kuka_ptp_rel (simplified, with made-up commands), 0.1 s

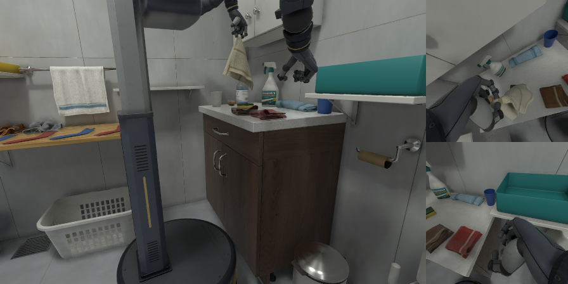R joints -21 74 -22 122 38 -19 70, 369 -248 1003, -2 60 -80, 99 -8 -9, 18, tips 17 24 106, 17 70 108, 7 43 74, -10 41 66, -22 39 60. L joints 86 62 -75 122 76 -92 64, 455 242 1236, -29 -3 -96, -95 -9 29, 0, tips 19 -38 107, 22 -54 107, 6 -45 63, -10 -43 56, -22 -42 51. Torso joints 901. Base. Camera -162 -812 1000, 38 89 -26, 91 -41 -3

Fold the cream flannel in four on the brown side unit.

R: PTP_REL {A1 -0.18, A2 -0.02, A3 0.16, A4 0.11, A5 -0.17, A6 -0.06, A7 0.12}
L: PTP_REL {A1 -0.26, A2 -1.71, A3 -0.34, A4 0.02, A5 -1.32, A6 0.62, A7 0.18}
